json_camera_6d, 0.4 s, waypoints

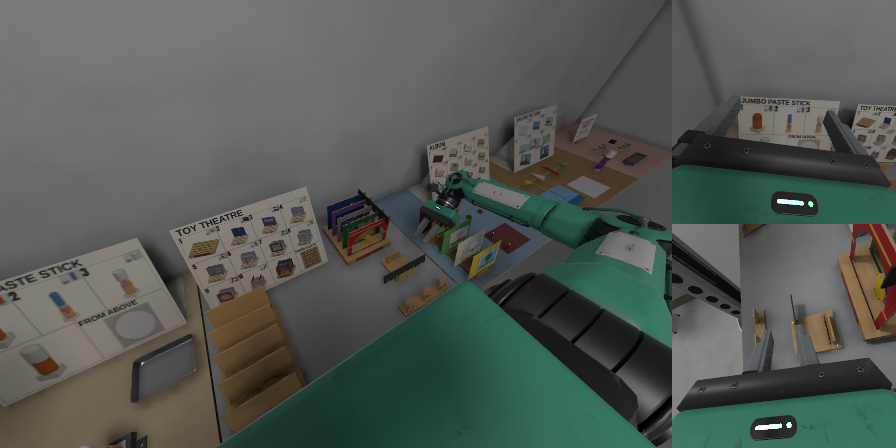R 284 45 747, -56 82 12, -47 -43 77, 29. L -655 159 190, -39 -43 82, 92 -24 31, 110. Base. Head -30 46. Camera 731, 0 -70 -72
{"right": {"position": [0.284, 0.045, 0.747], "rotation": [-0.686, -0.378, -0.622, -0.467, -0.427, 0.774], "gripper": 0.029}, "left": {"position": [-0.655, 0.159, 0.190], "rotation": [-0.067, -0.871, -0.486, 0.920, -0.242, 0.307], "gripper": 0.110}, "base": [0.000, 0.000, 0.000], "head": [-0.527, 0.799]}

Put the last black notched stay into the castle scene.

{"right": {"position": [0.272, 0.109, 0.802], "rotation": [-0.688, -0.372, -0.623, -0.473, -0.421, 0.774], "gripper": 0.029}, "left": {"position": [-0.655, 0.160, 0.190], "rotation": [-0.067, -0.871, -0.488, 0.920, -0.242, 0.307], "gripper": 0.110}, "base": [0.000, 0.000, 0.000], "head": [-0.527, 0.800]}
